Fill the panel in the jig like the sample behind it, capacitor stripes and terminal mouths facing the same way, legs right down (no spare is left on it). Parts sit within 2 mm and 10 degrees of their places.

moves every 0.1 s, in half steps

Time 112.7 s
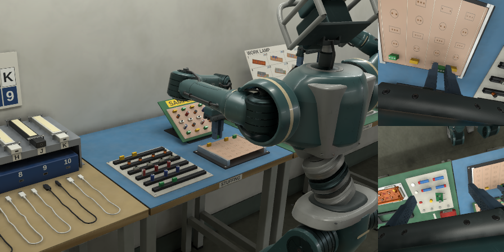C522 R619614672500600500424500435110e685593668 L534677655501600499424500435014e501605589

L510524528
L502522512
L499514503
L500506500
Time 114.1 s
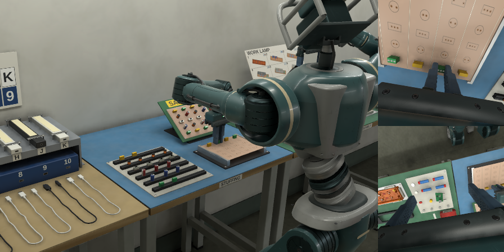C522 R619614672500600500424500435110e685593668 L535683658500600500424500435015e504609592

hold
hold
hold
hold
L500488500
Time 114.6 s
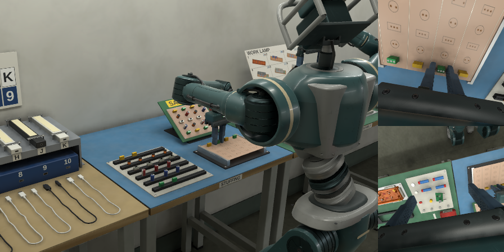C522 R619614672500600500424500435110e685593668 L535683658500600500424500435023e504610592

L499476498
L496472495
L492474488
L478482467
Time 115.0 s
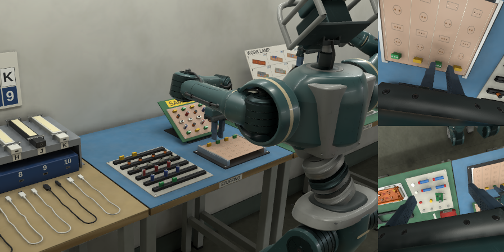C522 R619614672500600500424500435110e685593668 L534677655500600500424500435023e502606591

L465490448
L456494435
L452496428e446482436
L451500424
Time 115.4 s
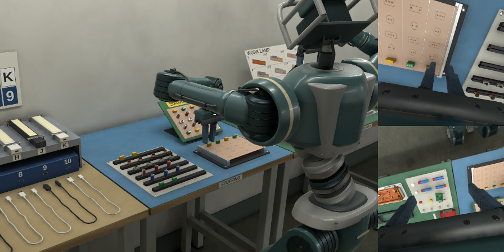C522 R619614672500600500424500435110e685593668 L524676640500600500424500435023e491603578

L451500424
L451500424
L451500426
L451500426
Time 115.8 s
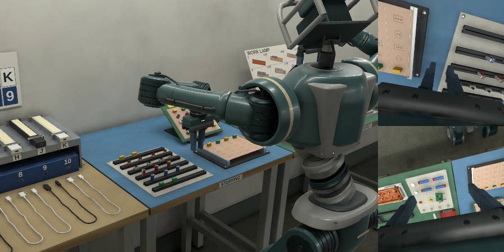C522 R619614672500600500424500435110e685593668 L513676623501600500424501435023e481602561

L451502426
L451506424
L451508426
L457512437e490500427
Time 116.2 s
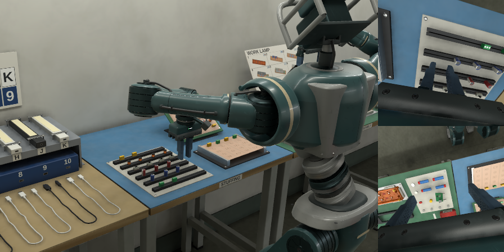C522 R619614672500600500424500435110e685593668 L503677607501600500424501435023e476602542

L465516448e496498444
L478516467
L490516482
L496510493
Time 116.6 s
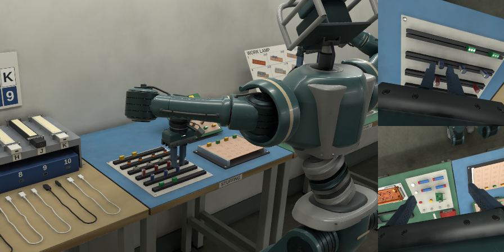C522 R619614672500600500424500435110e685593668 L499681600501600500424501435023e475602533

hold
hold
hold
L501510502
L501520502
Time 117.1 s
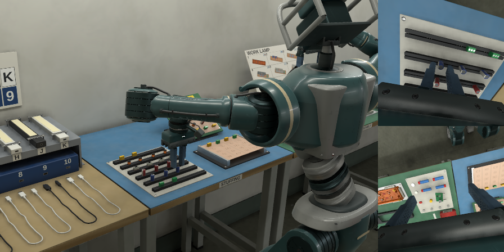C522 R619614672500600500424500435110e685593668 L499681601500600500424500435023e475603534

L503522501
L500518500500500500497
L500512500
L500506500500500500497
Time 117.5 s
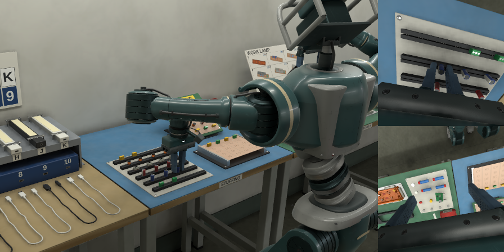C522 R619614672500600500424500435110e685593668 L499685601501600500424500435020e475605535

hold
L500500500502500499497
hold
L500500500500500500497
